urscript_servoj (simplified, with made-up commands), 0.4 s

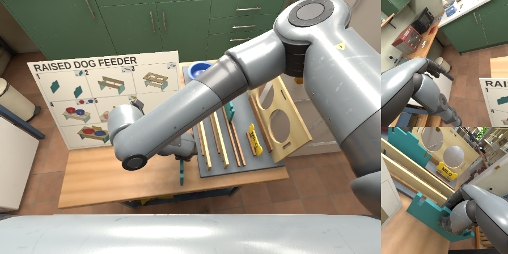R joints 92 16 -97 115 96 -101 -157, 334 26 97, -1 -1 -100, 6 -100 1, 2, tips 17 38 123, 24 56 125, 6 56 124, -13 37 59. L joints 33 133 -42 128 82 -53 79, 468 501 333, 0 0 -100, -71 -70 0, 96, tips 17 13 122, 29 -106 123, 6 -107 125, -18 -107 121. Torso joints 745. Base. Head 0 60. Camera 117 0 623, 50 0 -86, 0 -100 0
right: servoj([1.6001, 0.2766, -1.6999, 2.0035, 1.6693, -1.7708, -2.7412])
right: rq_move(250)
right: set_thumb([0.017, 0.038, 0.123])
right: set_index([0.024, 0.056, 0.125])
right: set_middle([0.006, 0.056, 0.124])
right: set_ring([-0.013, 0.037, 0.059])
left: servoj([0.5690, 2.3300, -0.7305, 2.2394, 1.4229, -0.9256, 1.3792])
left: rq_move(0)
left: set_thumb([0.017, 0.013, 0.122])
left: set_index([0.029, -0.106, 0.123])
left: set_middle([0.006, -0.107, 0.125])
left: set_ring([-0.018, -0.107, 0.121])
set_torso([0.745])
set_base([0.000, 0.000, 0.0000])
set_head([-0.0013, 1.0449])

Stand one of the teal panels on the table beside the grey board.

right: servoj([1.6024, 0.2747, -1.7144, 2.0168, 1.6373, -1.7636, -2.7736])
right: rq_move(255)
right: set_thumb([0.025, 0.080, 0.097])
right: set_index([0.022, 0.032, 0.113])
right: set_middle([0.006, 0.035, 0.111])
set_base([0.000, 0.000, -0.0003])
